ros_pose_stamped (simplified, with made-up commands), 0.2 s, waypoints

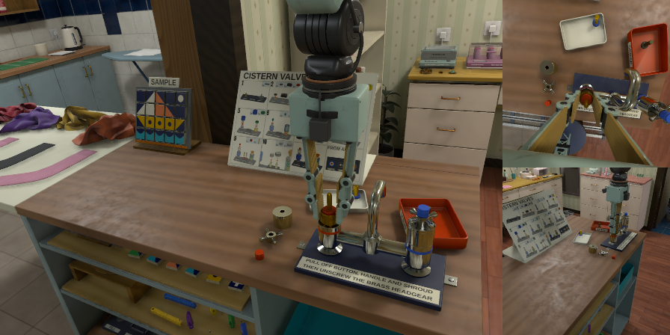R 745 -145 975, 0 0 -100, 0 -100 0, 32. Camera 141 -331 1399, 77 45 -46, 46 -88 -10
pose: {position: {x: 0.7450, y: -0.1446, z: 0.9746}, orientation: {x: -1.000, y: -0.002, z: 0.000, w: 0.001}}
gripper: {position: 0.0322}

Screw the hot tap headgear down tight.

pose: {position: {x: 0.7450, y: -0.1447, z: 0.9736}, orientation: {x: -1.000, y: -0.005, z: 0.000, w: 0.001}}
gripper: {position: 0.0445}
